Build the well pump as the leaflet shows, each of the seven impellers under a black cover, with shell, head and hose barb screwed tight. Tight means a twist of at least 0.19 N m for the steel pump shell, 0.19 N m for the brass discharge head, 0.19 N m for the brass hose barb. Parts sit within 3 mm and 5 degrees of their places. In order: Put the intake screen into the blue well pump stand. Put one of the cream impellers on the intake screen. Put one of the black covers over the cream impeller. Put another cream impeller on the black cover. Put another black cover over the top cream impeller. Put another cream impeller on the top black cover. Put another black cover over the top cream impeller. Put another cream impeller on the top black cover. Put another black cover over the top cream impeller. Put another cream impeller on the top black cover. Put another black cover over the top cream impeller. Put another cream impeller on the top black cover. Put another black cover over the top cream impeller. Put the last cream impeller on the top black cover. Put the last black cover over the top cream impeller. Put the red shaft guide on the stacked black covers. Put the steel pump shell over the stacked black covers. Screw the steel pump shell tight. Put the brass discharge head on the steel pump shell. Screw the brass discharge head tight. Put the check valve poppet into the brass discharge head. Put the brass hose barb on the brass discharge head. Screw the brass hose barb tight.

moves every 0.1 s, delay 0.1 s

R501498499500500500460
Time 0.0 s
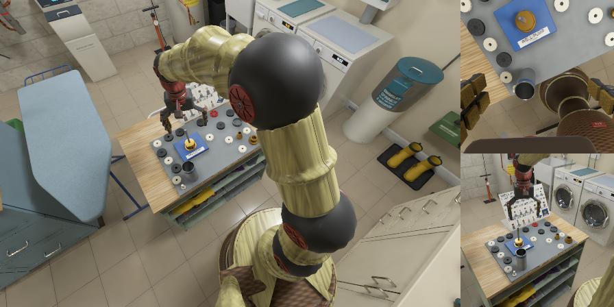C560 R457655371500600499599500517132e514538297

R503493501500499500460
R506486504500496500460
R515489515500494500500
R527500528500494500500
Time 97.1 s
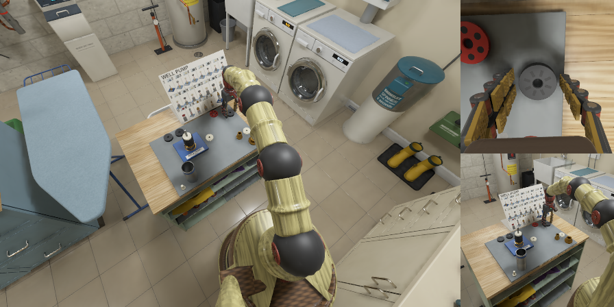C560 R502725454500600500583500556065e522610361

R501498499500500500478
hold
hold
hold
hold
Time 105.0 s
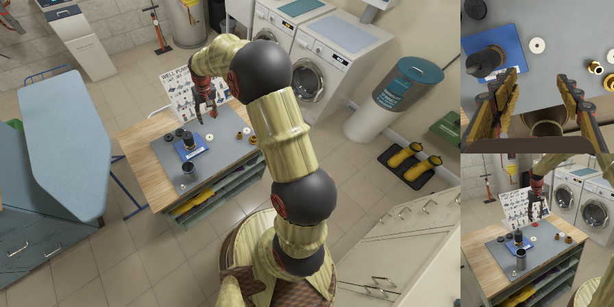C560 R474675402499600500593501537057e514553320

R550519515500509500500
R549522516500509500500
R548524515501510499500
R546526515501510499500
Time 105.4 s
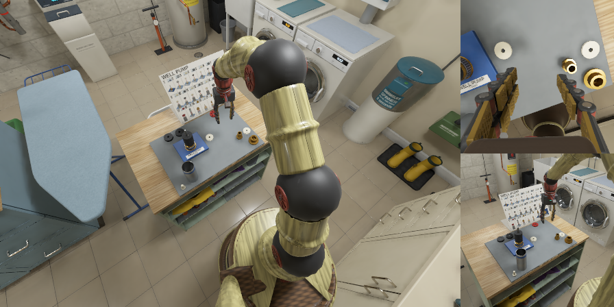C560 R496685409499600499598501522057e522556325

R545528514501509499500
R543531514500509500500
R541533513501510500500
R538537512501510500500
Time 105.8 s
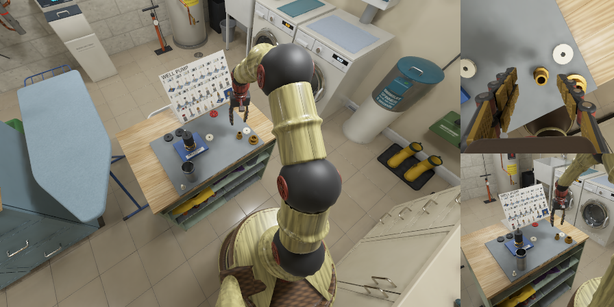C560 R514698416499600499600501508057e529562333

R533539510501509499500
R523537506500509499500
R513530504501509499500
R505518501501506500500
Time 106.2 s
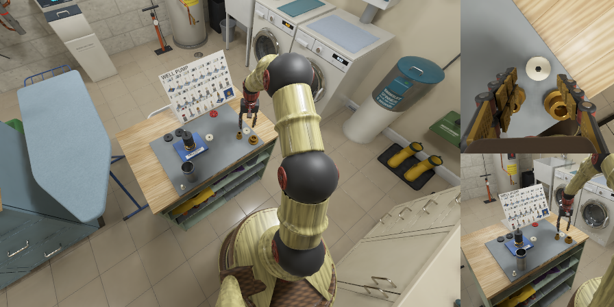C560 R526714419500600499600500494057e534572341

R501508499
hold
hold
hold
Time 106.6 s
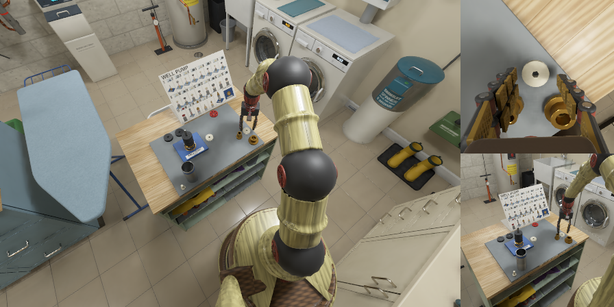C560 R527718419500600500600500490057e535575343

hold
hold
hold
R500498499
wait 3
R499502500
R499507501
